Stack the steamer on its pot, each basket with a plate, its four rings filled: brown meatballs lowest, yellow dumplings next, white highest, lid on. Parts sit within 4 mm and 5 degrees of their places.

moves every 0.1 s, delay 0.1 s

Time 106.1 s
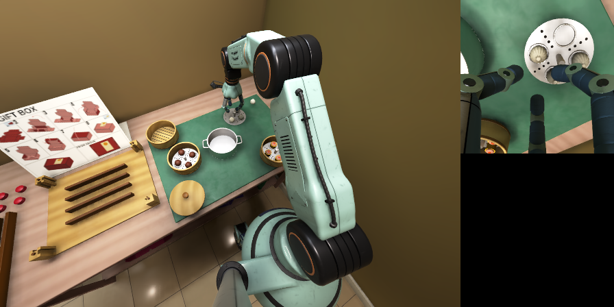C561 R503646400499600500569500572037t500474647i523513647m477513646e528548325

B522515555
B526517564
B527518565
B525517561
B520514551
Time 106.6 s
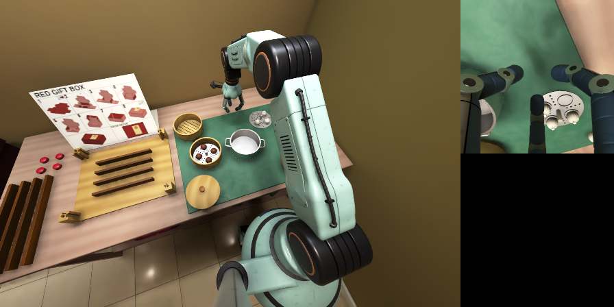C561 R503646399500600500569500572037t500474647i523513647m477513646e528548324

B515510539
B508505521
hold
hold
R501499499
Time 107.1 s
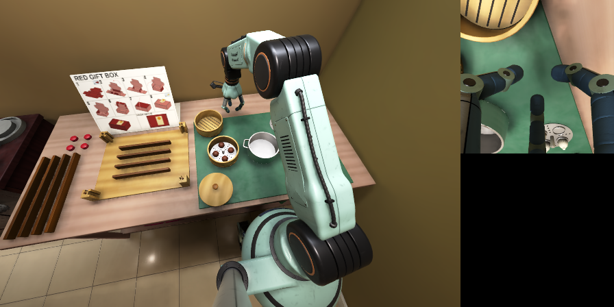C561 R503646399500600500569500572037t500474647i523513647m477513646e528548324

hold
hold
hold
hold
R508501501t500494500i505503500m495503500
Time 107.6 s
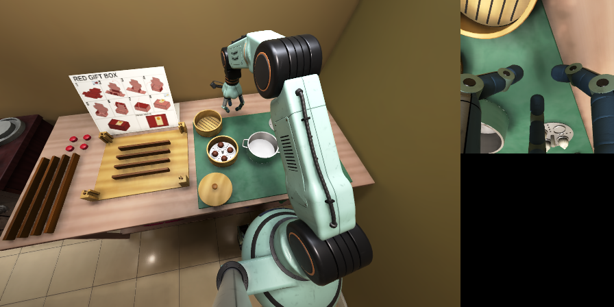C561 R503646399500600500569500572037t500474647i523513647m477513646e528548324

R518502502t500493500i506503500m494503500
R531503504i505503500m495503500
R541504505
R548506506
R550506506
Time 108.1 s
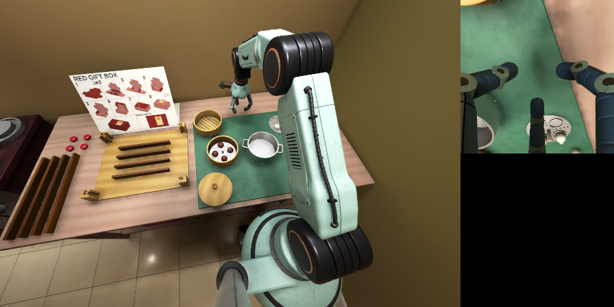C561 R515647401499600500569500572050t500467647i528516647m472516646e534546325

R552506506
R551506507
R550506507
R551506506
R551506506
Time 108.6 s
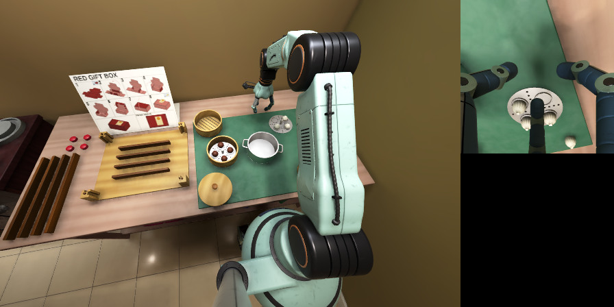C561 R543651404499600500569501572050t500467647i529517647m471516646e548548328

R552506506
R551506506
R550506506
R551506507
R550506506
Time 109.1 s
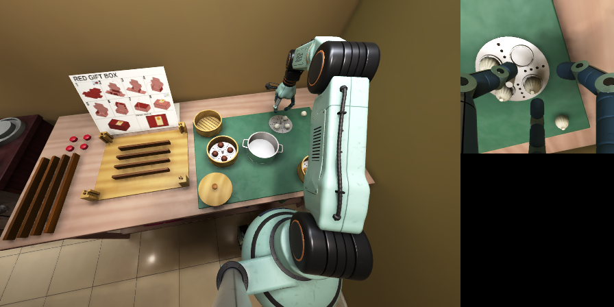C561 R574654408499600500569501572050t500467647i529517647m471516646e564555331

R551506506
R551506506
R548506507
R544505506
R534504504
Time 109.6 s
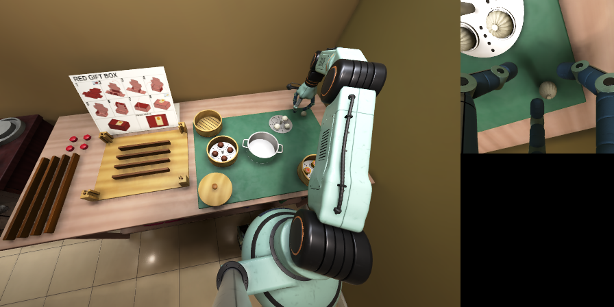C561 R601657411499600500569501572050t500467647i529517647m471516646e578568333

R523503503
R511501502
hold
hold
hold
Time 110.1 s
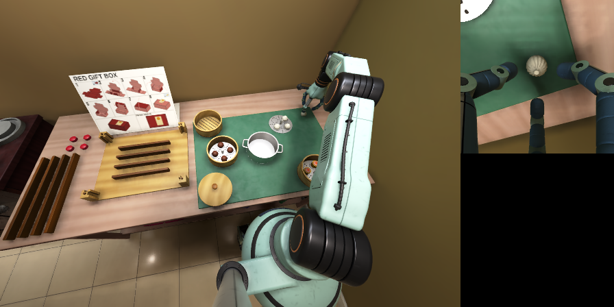C561 R610658412499600500569500572050t500467647i529517647m471517646e582572334

R500508500t500505500i496497500m504498500
R500515499
R500520499t500505500i496498500m504498500
R500519500t500505500i495498500m504498500
R500516500t500505500i496498500m504498500
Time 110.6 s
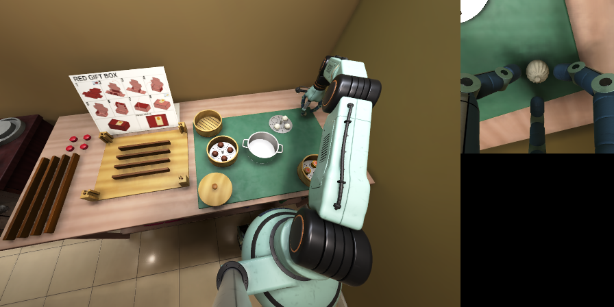C561 R610664412500600500569500572042t500471647i525514647m475515646e582575334

R500512500t500505500i496498500m504498500
R500507500t500505500i496497500m504497500
Rt500505500i496497500m504497500
Rt500505500i496497500m504497500
Rt500501500i495498500m500499500
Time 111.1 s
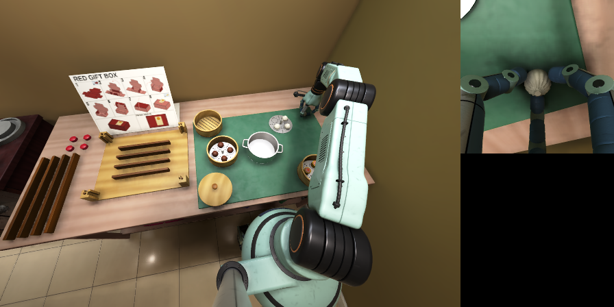C561 R610669412500600500569500572028t500479647i519511647m480512647e582578335

R500498500t500503498i496498498m504498498
R500491500t500507497i492496496m508495496
R498482499t500507497m509495496
R486473496501499500500
R471469493500498500500i494495497
